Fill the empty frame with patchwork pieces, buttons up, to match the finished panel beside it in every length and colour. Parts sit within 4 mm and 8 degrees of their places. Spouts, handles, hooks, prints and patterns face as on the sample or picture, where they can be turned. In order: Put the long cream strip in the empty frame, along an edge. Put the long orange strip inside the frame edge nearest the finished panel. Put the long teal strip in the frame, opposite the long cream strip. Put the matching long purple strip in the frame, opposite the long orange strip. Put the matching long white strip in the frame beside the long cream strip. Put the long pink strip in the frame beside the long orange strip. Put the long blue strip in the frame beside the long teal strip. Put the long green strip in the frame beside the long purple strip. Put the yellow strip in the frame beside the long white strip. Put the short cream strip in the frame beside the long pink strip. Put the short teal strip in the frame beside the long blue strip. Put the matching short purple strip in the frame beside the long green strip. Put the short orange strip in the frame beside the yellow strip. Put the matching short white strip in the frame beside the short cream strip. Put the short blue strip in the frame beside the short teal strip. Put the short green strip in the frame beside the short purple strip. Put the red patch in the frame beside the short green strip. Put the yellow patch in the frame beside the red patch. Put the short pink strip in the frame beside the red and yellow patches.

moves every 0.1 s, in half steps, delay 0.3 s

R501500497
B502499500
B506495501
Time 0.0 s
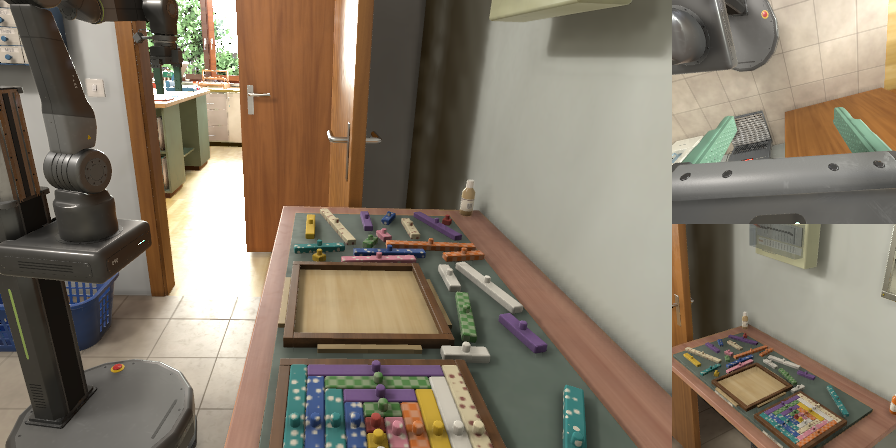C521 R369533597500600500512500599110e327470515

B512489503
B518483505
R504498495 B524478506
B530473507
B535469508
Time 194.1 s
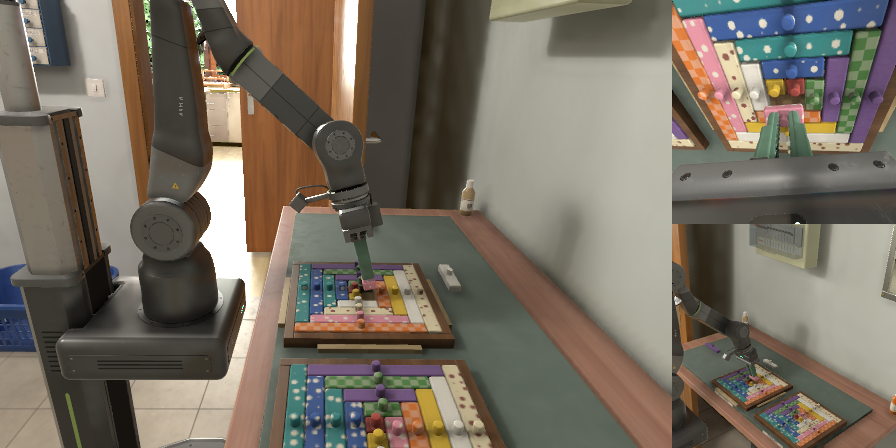C521 R515592415526596488498513599010e437471437

R493504504501500502500
R497504502507500515500
R503510501512500528500
R506516499516500534500
R507516496515500533500
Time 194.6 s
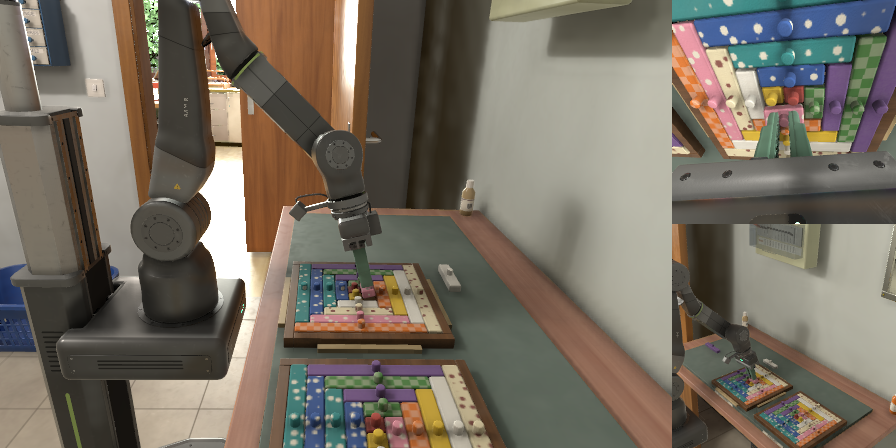C521 R514596415526596488498513599010e440471437

R503512498508500521500
R500506500502500508511
hold
R497500499
hold
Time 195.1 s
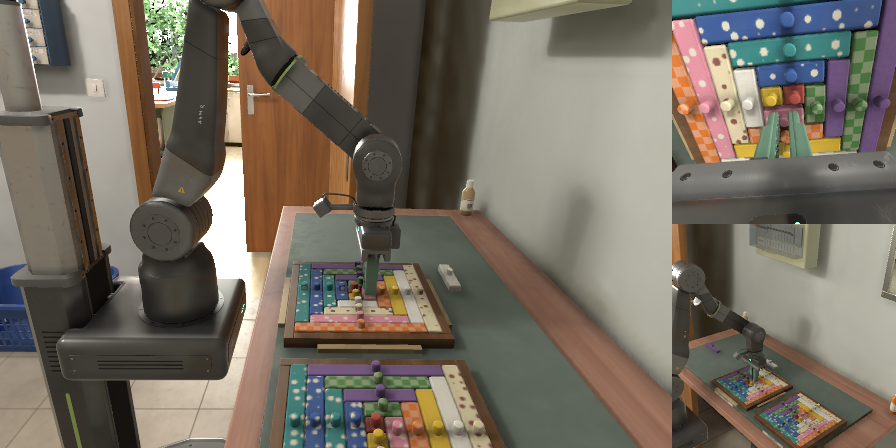C521 R516599415500600500496500600010e454474435

hold
hold
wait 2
R500484500
R498468501500500500540
R489464502500500500540
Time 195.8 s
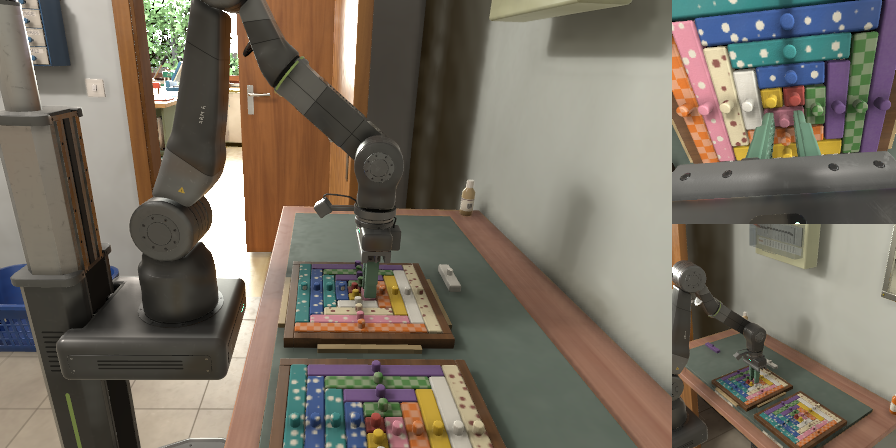C521 R516600414500600500496500600021e455474435

R480466503500500500540
R472452503500500500540
R461434505500500500540
R454424505500500500540
R452420506500500500540
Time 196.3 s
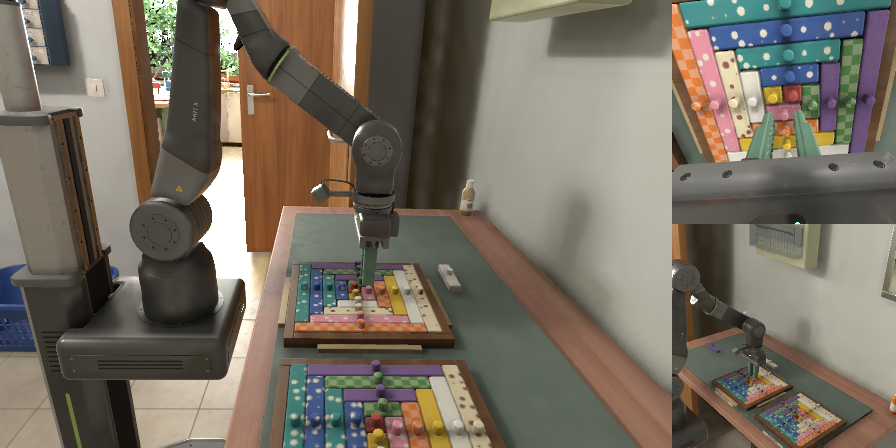C521 R514593415500600500496500600021e448473435

R454418505500500500540
R454420505500500500540
R458428505500500500540
R464440506501500502540
R475458506501500502532
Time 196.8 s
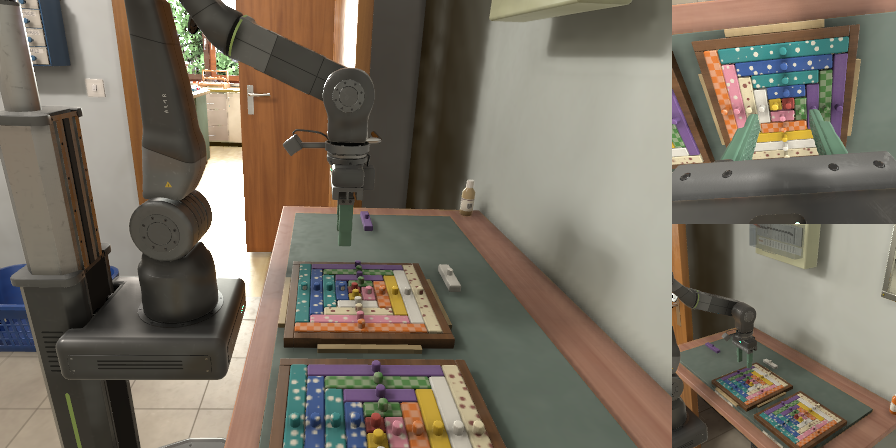C521 R502572416501600500497500600061e423470437

R488474503
R496488500
hold
hold
hold
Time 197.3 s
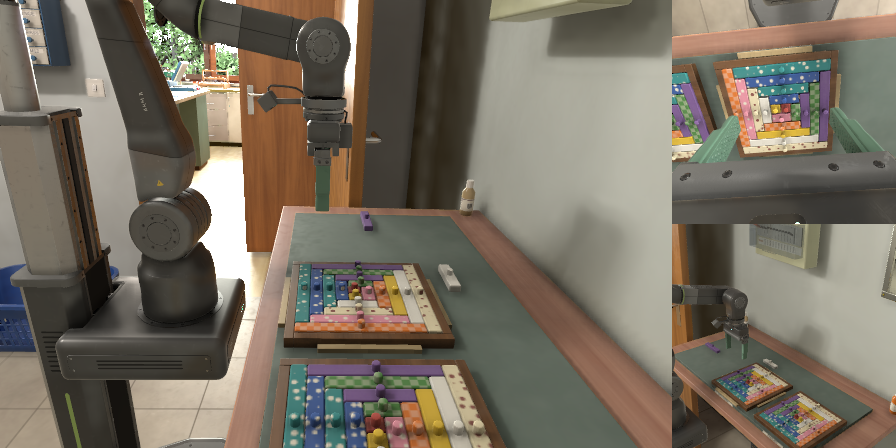C521 R494557417501600500497500600109e408471438

hold
hold
hold
hold
hold
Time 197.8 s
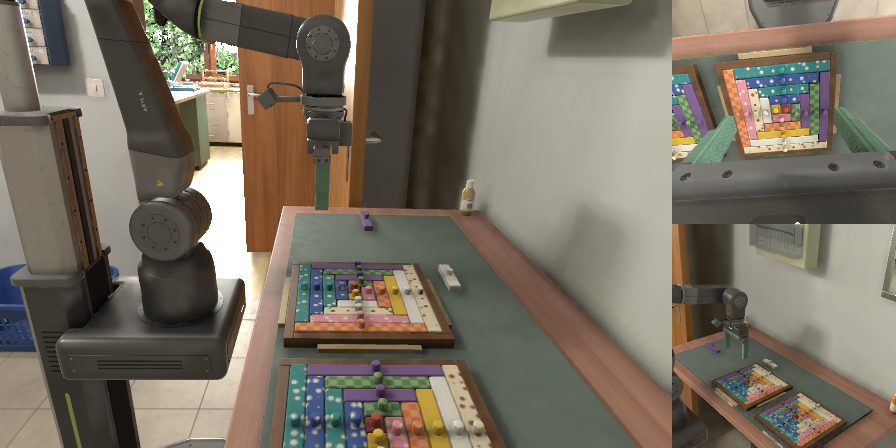C521 R494557417500600500497500600110e408471438

hold
hold
hold
hold
hold
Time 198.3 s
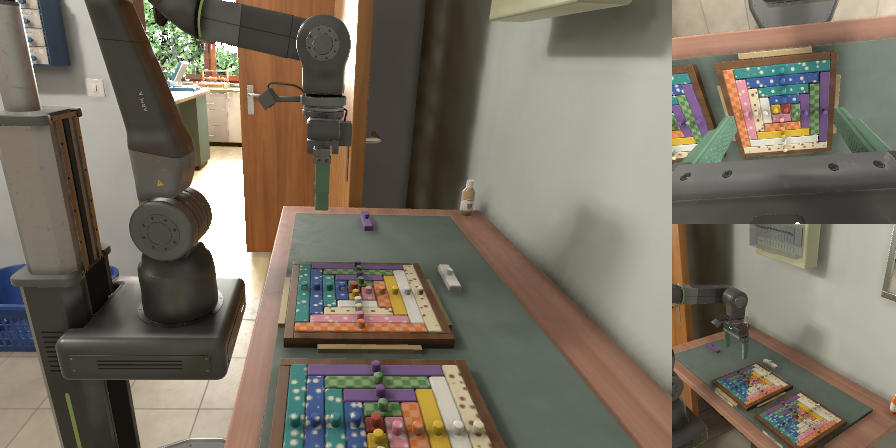C521 R494557417500600500497500600110e408471438

done
